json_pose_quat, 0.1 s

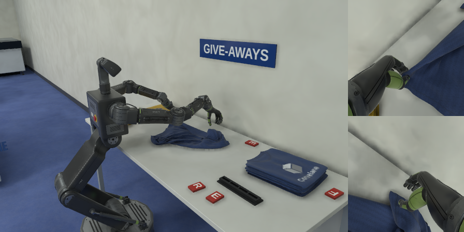R 722 -162 90, 2 1 -100, 100 9 2, 41, tips 15 19 124, 21 75 125, 4 76 125, -13 76 122, -28 78 109. L 584 154 42, -4 -1 -100, -100 -4 4, 0, tips 16 -47 121, 21 -58 126, 5 -55 124, -12 -50 122, -28 -53 110. Base. Camera -424 -1683 828, 45 83 -34, 87 -49 -3
{"right": {"position": [0.722, -0.162, 0.090], "rotation": [0.003, 0.675, 0.738, 0.008], "gripper": 0.041, "thumb": [0.015, 0.019, 0.124], "index": [0.021, 0.075, 0.125], "middle": [0.004, 0.076, 0.125], "ring": [-0.013, 0.076, 0.122], "little": [-0.028, 0.078, 0.109]}, "left": {"position": [0.584, 0.154, 0.042], "rotation": [0.019, 0.722, -0.692, -0.009], "gripper": 0.000, "thumb": [0.016, -0.047, 0.121], "index": [0.021, -0.058, 0.126], "middle": [0.005, -0.055, 0.124], "ring": [-0.012, -0.050, 0.122], "little": [-0.028, -0.053, 0.110]}, "base": [0.000, 0.000, 0.000]}

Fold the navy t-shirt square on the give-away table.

{"right": {"position": [0.726, -0.157, 0.073], "rotation": [0.000, 0.675, 0.738, 0.005], "thumb": [0.015, 0.019, 0.125], "ring": [-0.013, 0.076, 0.121], "little": [-0.027, 0.078, 0.109]}, "left": {"thumb": [0.021, -0.080, 0.099], "index": [0.020, -0.032, 0.113], "middle": [0.005, -0.044, 0.119], "ring": [-0.013, -0.051, 0.122], "little": [-0.027, -0.054, 0.109]}}
